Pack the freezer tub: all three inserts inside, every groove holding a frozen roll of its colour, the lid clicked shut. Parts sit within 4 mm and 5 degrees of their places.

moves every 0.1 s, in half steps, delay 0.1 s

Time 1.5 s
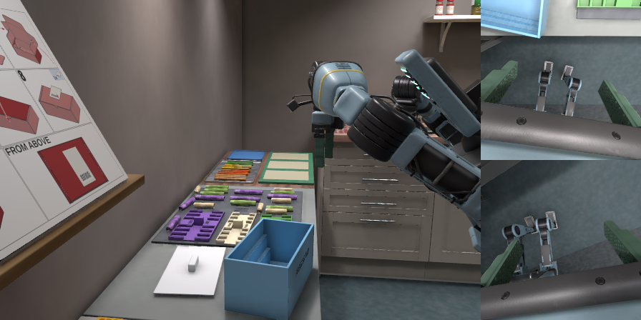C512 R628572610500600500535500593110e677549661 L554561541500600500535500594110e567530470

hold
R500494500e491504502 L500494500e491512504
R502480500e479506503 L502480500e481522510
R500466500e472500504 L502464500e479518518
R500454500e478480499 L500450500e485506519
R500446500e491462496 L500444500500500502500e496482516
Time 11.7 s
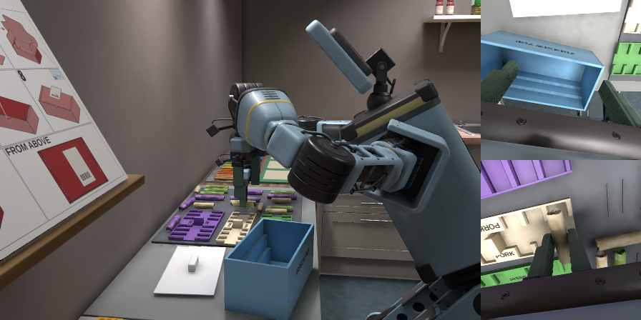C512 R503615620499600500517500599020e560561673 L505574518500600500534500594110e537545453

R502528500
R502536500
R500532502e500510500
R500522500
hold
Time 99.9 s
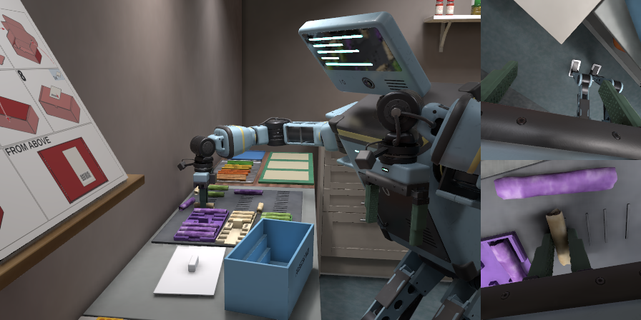C512 R468624647500600499515501599020e536563684 L569573448500600500463500593110e635545421

R500466498
R503448488e501482502
R508442475
R516458448
R525482418
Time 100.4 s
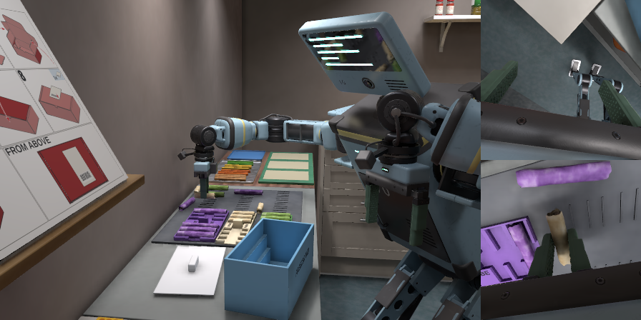C512 R469613643500600499515501599020e536561684 L569573448500600500463500593110e635546421

R532496397500502500500
R535500385
R538500382e462504460
R538500382e455502448
R538500382e454506442
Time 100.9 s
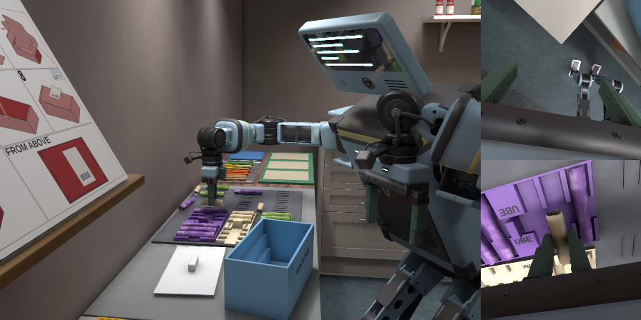C512 R479612614500600499516501599020e528562677 L569574448500600500463500593110e635546421

R538500380500502502500e454508434
R538500380e454508426
R538502382e457508422
R536502389e461508419
R532504399498502500500e469506423
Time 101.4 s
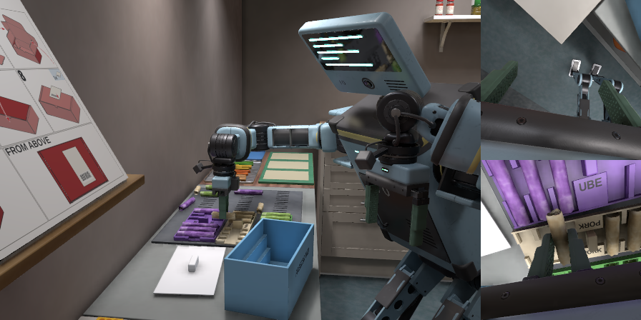C512 R489612581499600500516500599020e515564657 L569574448500600500463500593110e635546421

R524512425
R515518454
R507512479
hold
R500500500
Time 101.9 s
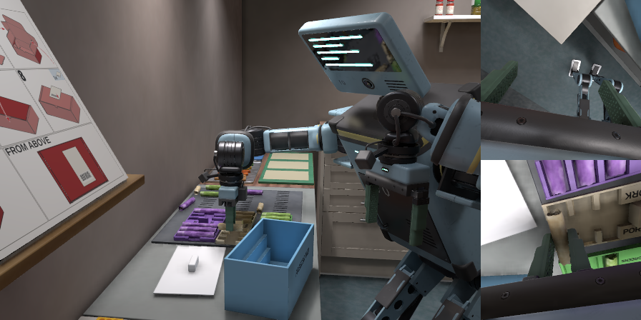C512 R494615567500600499517501598020e510566643 L569573448500600500463500593110e635546421

hold
R500502502
R501508502
R503516503500500498500
R501528502
R500536502
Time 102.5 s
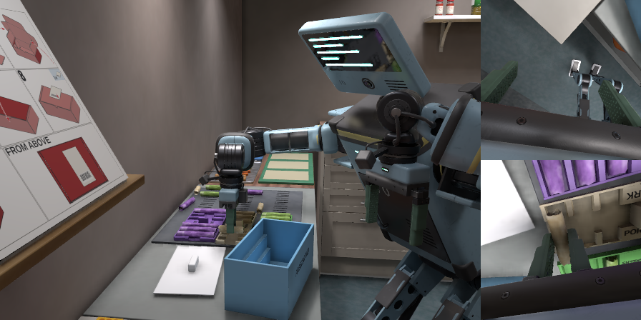C512 R494617567500600499517501598020e510567644 L569573448500600500463500593110e635546421

R500532500
R500520500
R500508500
hold
hold
R500502500502500500505
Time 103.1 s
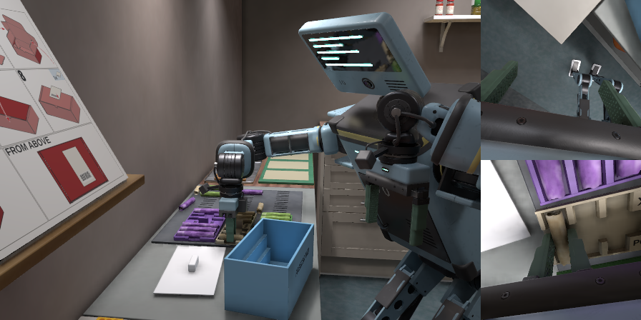C512 R494623567500600499517501598020e510570644 L569573448500600500463500593110e635546421

hold
hold
hold
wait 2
R500480500
R500462502500498500500
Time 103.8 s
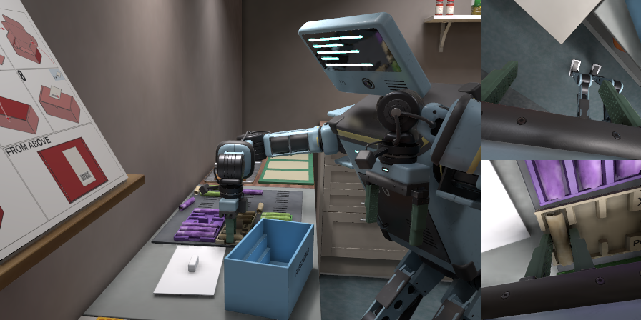C512 R494623567500600500517500598025e510570643 L569573448500600500463500593110e635546421

R493450513500494500500
R485452529502486499500
R471468561506472499500
R458488593508456500500e519480558
R447498613510446500500e527482570
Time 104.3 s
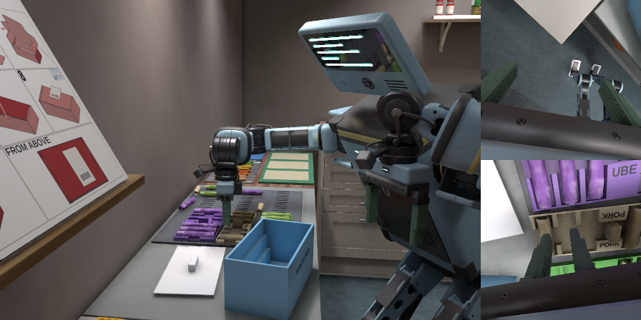C512 R490613577500600503501497600025e511565648 L569574448500600500463500593110e635546421

R441500620512442501500e530488566
R440502624512440503500e534490565
R440500624511440505500e536486564
R441498622511440505500
R439498621511440505500
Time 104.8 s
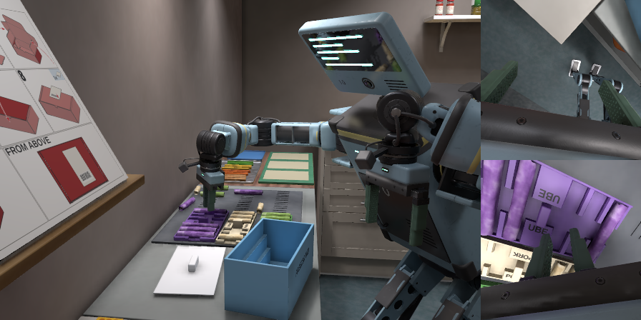C512 R474613610493599511449487585025e520561667 L569574448500600500463500593110e635546421

R437498621509438506500
R439500619508438508500
R442500616508442510500
R447500605506446510500
R459500577505460505500e524492522
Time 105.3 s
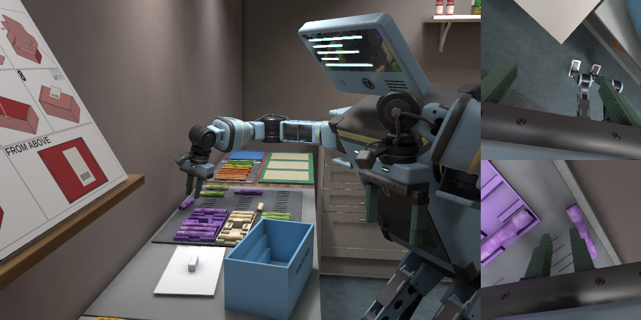C512 R457612642480597511414477545025e531560680 L569573448500600500463500593110e635546421

R474500549503474505500
R487500522501486502500
hold
hold
hold
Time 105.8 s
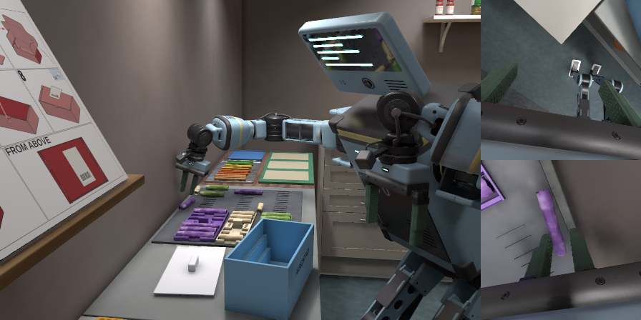C512 R452613652476597508408474529025e534559683 L569574448500600500463500593110e635546421

R500510498498500501500
R499522498497498503500
R500538500
R500548500500498500500
R500542500
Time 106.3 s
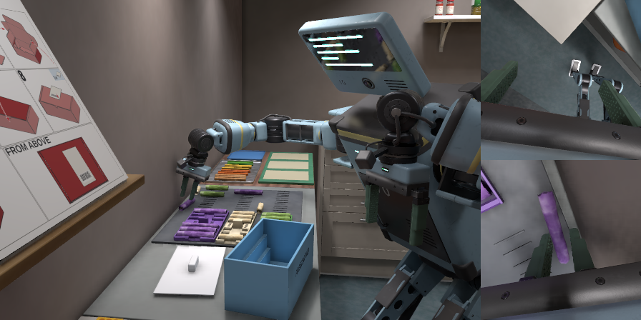C512 R452618652474596507408473528025e535560684 L569573448500600500463500593110e635546421

R500528500
R502514500
hold
R500500500
hold
R500500500500500500495
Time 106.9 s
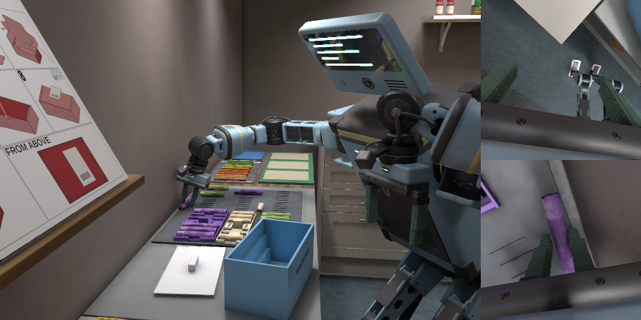C512 R452624651474596507408473528025e535562683 L569573448500600500463500593110e635546421

hold
hold
hold
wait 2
R500480500
R500460498500502500500
